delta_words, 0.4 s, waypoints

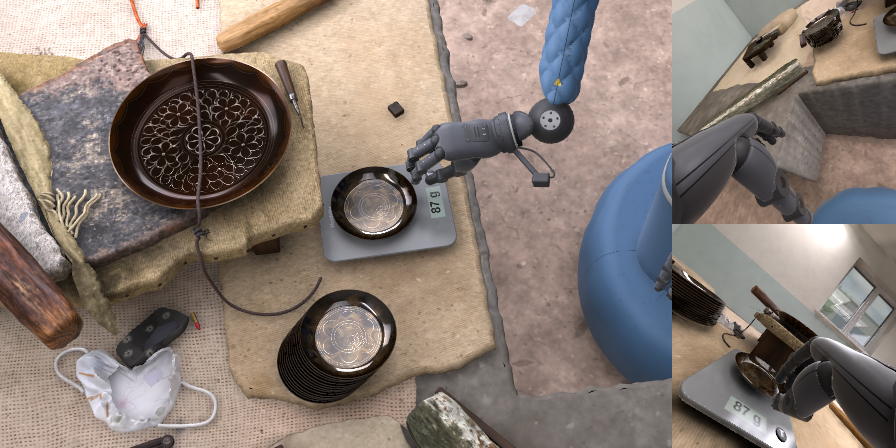R 39 1353 869, -61 79 -5, -79 -61 -7, 14, tips 17 31 124, 25 61 124, 6 61 124, -13 40 67. L 419 1309 676, 4 100 6, 63 -7 77, 96, tips 17 13 122, 29 -106 123, 6 -107 125, -18 -107 121. Camera 1420, -7 86 50, 100 8 0

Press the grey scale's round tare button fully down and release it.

R left 7 up 14 away 28 tipaway 1 tipright 13 close 1t500501500i499499500m500500500r500500499 L right 0
